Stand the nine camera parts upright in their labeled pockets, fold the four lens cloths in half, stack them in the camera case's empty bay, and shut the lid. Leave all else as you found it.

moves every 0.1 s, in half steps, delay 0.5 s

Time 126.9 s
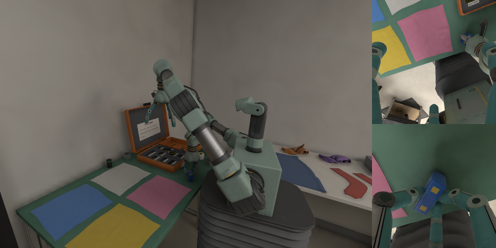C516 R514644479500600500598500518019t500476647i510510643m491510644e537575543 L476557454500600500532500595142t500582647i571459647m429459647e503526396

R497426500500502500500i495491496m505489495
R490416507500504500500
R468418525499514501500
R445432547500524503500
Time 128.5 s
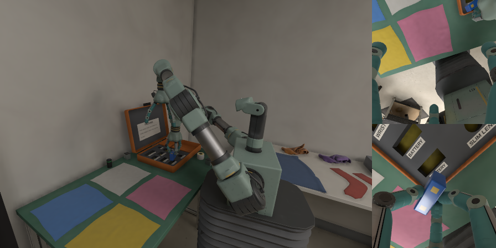C516 R484624505496600502596505472018t500475647i509510643m492510643e544566545 L476557454500600500532500595142t500582647i571459647m429459647e503526396

R493540504
R500530500
R503516497501500501500m503488495
hold
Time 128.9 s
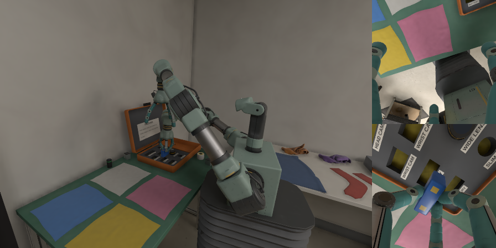C516 R470626518494600504588507453018t500475647i509510643m492510643e540568543 L476557455500600500532500595142t500582647i571459647m429459647e503526396

hold
hold
R501498496
hold
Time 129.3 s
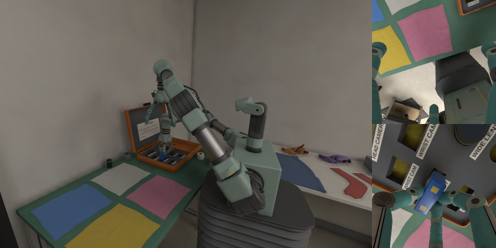C516 R469633519493600504586508450018t500475647i509510643m492510643e538572543 L476557455500600500532500595142t500582647i571459647m429459647e503526396

R501502496i498490497m503488496
R501504496500498500500
R501508496
R503510497
R503512497
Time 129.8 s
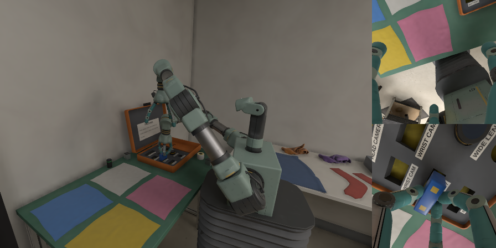C516 R469634519493600505586508450018t500475647i509510643m492510643e538573543 L476557454500600500532500595142t500582647i571459647m429459647e503526396

R503514497
R503514497m502487496
R501514499
R501510499t500516494i494492496m507491495
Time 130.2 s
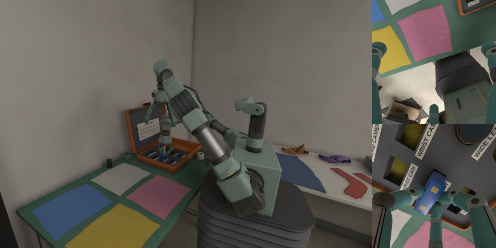C516 R469635519493600504587508451018t500475647i509510643m491510643e538574543 L476557454500600500532500595142t500582647i571459647m429459647e503526396

R501508499
R503504497
R503502497
hold
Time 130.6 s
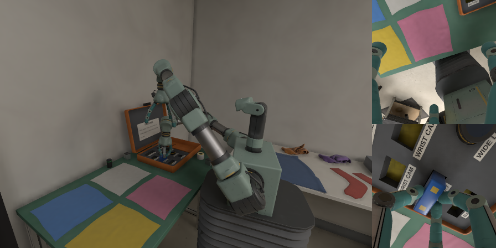C516 R469637519493600504587508451018t500475647i509510643m491510643e538575544 L476557455500600500532500595142t500582647i571459647m429459647e503526396

hold
R501500499t500512495i496494496m505493496
Rt500504499i499498499m502497499
Rt500499500i501500500m499500500
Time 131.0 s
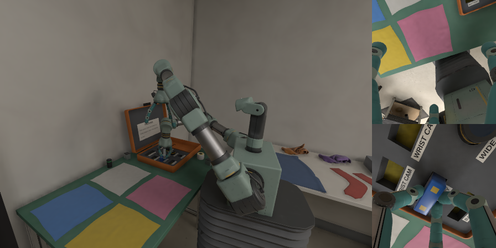C516 R469640519493600504587508451018t500475647i509510643m492510643e538577544 L476557455500600500532500595142t500582647i571459647m429459647e503526396

Rt500498500i502501500m498501500
Rt500497499i503501500m496501500
Rt500496500i504502501m495502501
Rt500490499i516506502m482507502
Rt500493500i516505503m483506503
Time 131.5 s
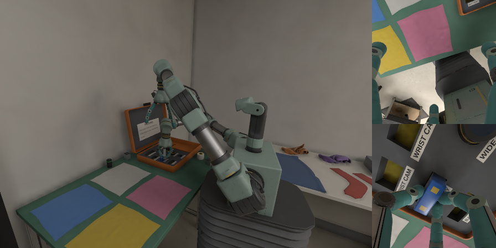C516 R469640519493600504587508451019t500475647i509511643m492511643e538577544 L476557454500600500532500595142t500582647i571459647m429459647e503526396

Rt500497500i513504503m487504502
Rt500501500i507502502m493501501
Ri504501501
hold
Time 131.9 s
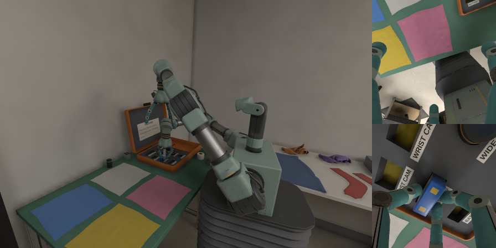C516 R469641519493600504587508451027t500470647i512512643m488513644e538577544 L476557455500600500532500595142t500582647i571459647m429459647e503526396

hold
R501486496t500498500i503501500m497501500
R501474496
R503456497
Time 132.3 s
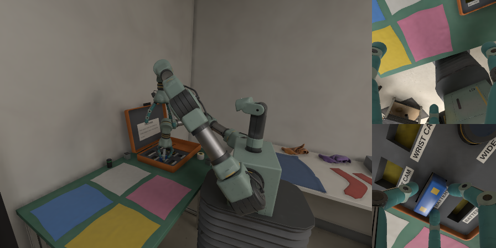C516 R469641519493600504587508451050t500465647i528517647m472517646e538577544 L476557454500600500532500595142t500582647i571459647m429459647e503526396

R507446498501498499500
R525440499501492499500
R550444500501486499500
R581460504500478497500e563472532
R606478509500470497500
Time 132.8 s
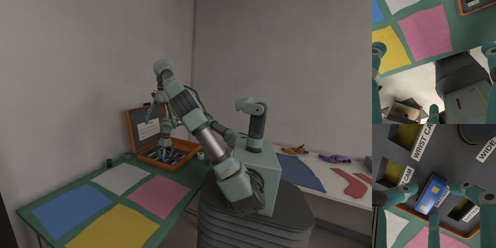C516 R469640519493600504587508451054t500465647i530518647m470517646e538576544 L476557455500600500532500595142t500582647i571459647m429459647e503526396

R622492510498466496500
R626496508498464496500
R626498508498464496500
R625498507498462496500
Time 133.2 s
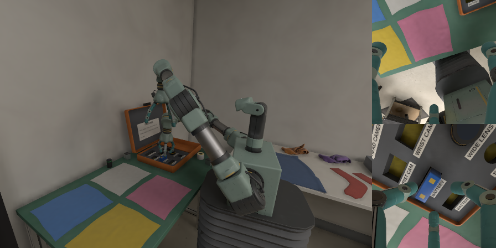C516 R472630519493600505589508454057t500464647i531518647m468518646e541571544 L476557454500600500532500595142t500582647i571459647m429459647e503526396

R626498508500464494500
R628498507500464494500
R626498508500464494500
R626498508500462494500
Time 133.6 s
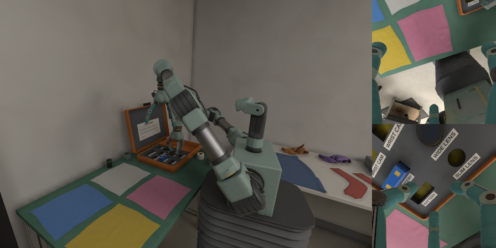C516 R491628521494600503596506471057t500464647i531518647m468518646e556569552 L476557455500600500532500595142t500582647i571459647m429459647e503526396

R626498508500464494500
R625500507498464496500
R620514506498466496500
R609532506498468496500
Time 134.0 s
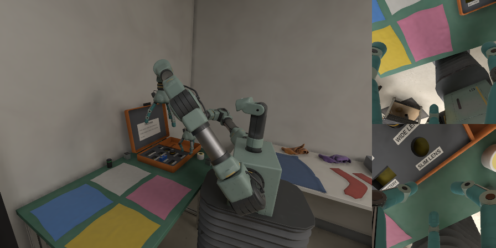C516 R512628522496600502600504492057t500464647i531518647m468518646e574571559 L476557454500600500532500595142t500582647i571459647m429459647e503526396

R578554504500478494500
R545568501500486497500
R518568498500494497500
R506558497
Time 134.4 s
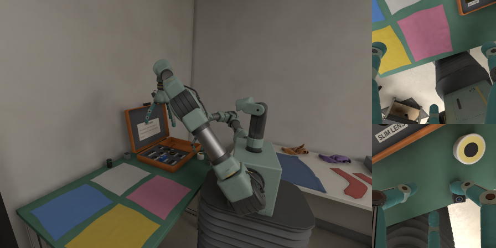C516 R533628524498600501599502514057t500464647i531518647m468518646e593578562 L476557454500600500532500595142t500582647i571459647m429459647e503527396

R501540499
R501524499
R501512499
hold
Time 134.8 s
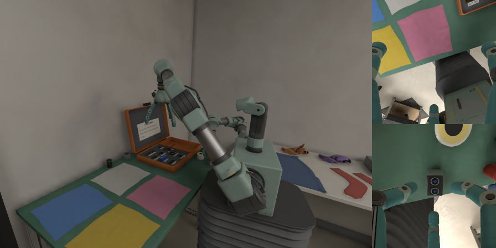C516 R548636525500600500596500528057t500464647i531518647m468518646e606588562 L476557454500600500532500595142t500582647i571459647m429459647e503527396

hold
hold
Rt500505500i496498500m503498500
Ri495497500m504498500
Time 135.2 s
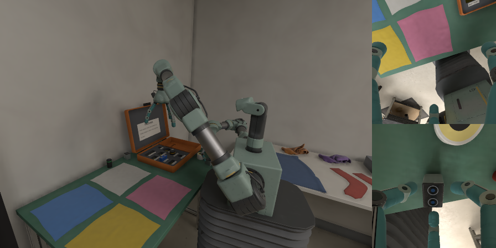C516 R549645525500600500596500530057t500464647i531518647m468518646e608591562 L476557454500600500532500595142t500582647i571459647m429459647e503527396

Rt500505500m504498500
Rt500505500i495497500m504498500
Rt500505500i495497500m504498500
Rt500505500i495497500m504498500
Rt500506500i495497500m504498500
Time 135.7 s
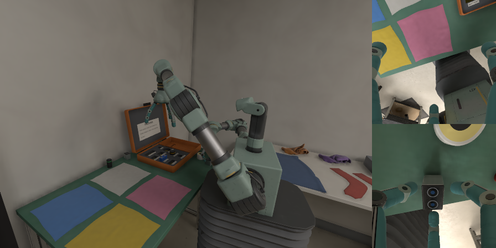C516 R549646525500600500596500529055t500465647i531518647m469518646e608591562 L476557454500600500532500595142t500582647i571459647m429459647e503527396

Rt500501500i495497500m504498500
Ri500500499m501499500
Rt500506498i494496497m505497498
Rt500511496i489493495m510495496
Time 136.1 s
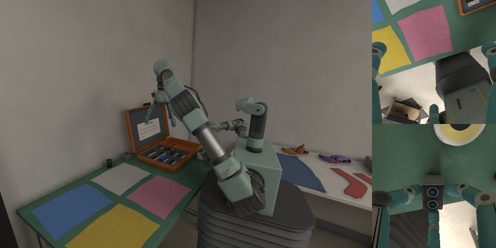C516 R549646525500600500596500529042t500472647i525514647m474515646e608591562 L476557454500600500532500595142t500582647i571459647m429459647e503527396

Rt500514494i485491493m513492494
Rt500512495
Ri487490494
Rm512493495
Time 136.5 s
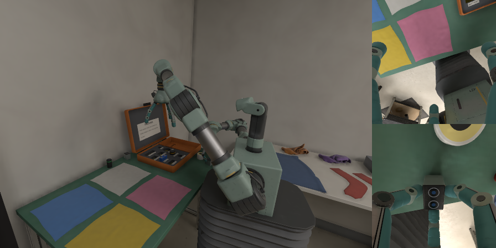C516 R549645525500600500596500529037t500473647i522513647m476514647e608591562 L476557454500600500532500595142t500582647i571459647m429459647e503527396

hold
hold
R501486496
R501474496
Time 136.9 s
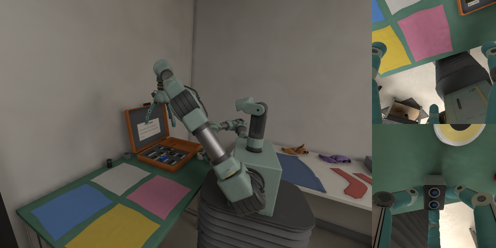C516 R549646525500600500596500529033t500476646i521514646m478513646e608591562 L476557455500600500532500595142t500582647i571459647m429459647e503527396

R501456496
R501442499i487489494m511494496
R497424500500502500500
R489414500500506500500e480456498
R461418504500518500500e458442499
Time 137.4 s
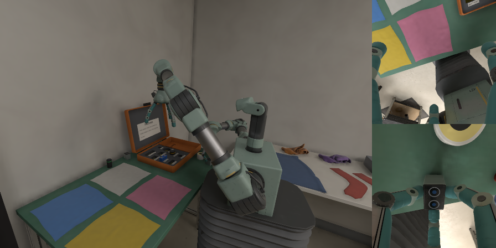C516 R549645525500600500596500529033t500476646i521513646m479512646e608591562 L476557455500600500532500595142t500582647i571459647m429459647e503527396

R431430509501530501500
R407454514500540500500
R396476515500544500500i487488493
R392492516500546500500
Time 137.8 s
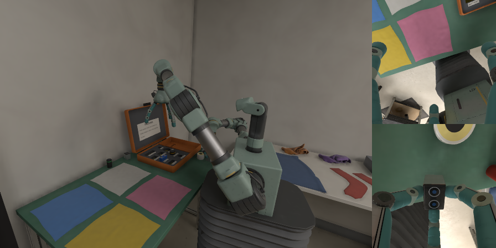C516 R549637525500600500596500529033t500476646i521513647m479512646e607589562 L476557454500600500532500595142t500582647i571459647m429459647e503527396

R393496518501546501500
R393498518501546501500
R393498518501546501500e412474483
R392498516501546501500
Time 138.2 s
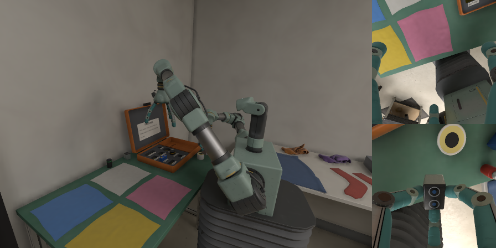C516 R541626527500600500598500518033t500476646i521513647m479513646e598579562 L476557454500600500532500595142t500582647i571459647m429459647e503526396

R393496518500546503500
R393496518500546503500
R393496518500546503500
R393496518501546501500
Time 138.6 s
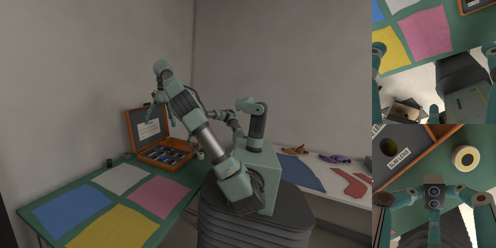C516 R521624531500600500599500488033t500476646i522512647m480512646e583573561 L476557455500600500532500595142t500582647i571459647m429459647e503526396

R392496516501546501500
R392496516501546501500
R393496515501546501500
R394496516503544503500
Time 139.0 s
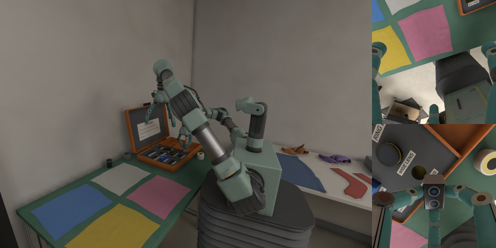C516 R502624534500600499592500462033t500476646i522512647m480512646e569570557 L476557454500600500532500595142t500582647i571459647m429459647e503526396

R396498518503544503500
R406506516501540501500
R420518513501536501500
R446534507501524501500
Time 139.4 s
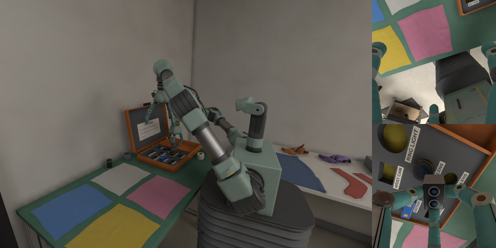C516 R483624538500600500579500438033t500476646i522512647m480512646e553569551 L476557455500600500532500595142t500582647i571459647m429459647e503526396

R472544504m509494496
R492542500
R501532499500502503500
R503516497
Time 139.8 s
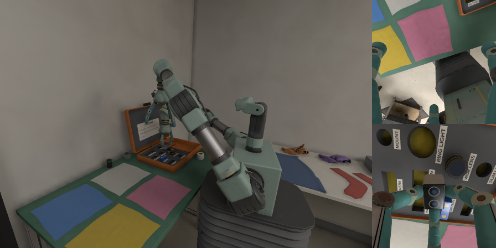C516 R465625541499600500561501420033t500476646i522512647m480512646e537570541 L476557454500600500532500595142t500582647i571459647m429459647e503526396

hold
hold
hold
hold
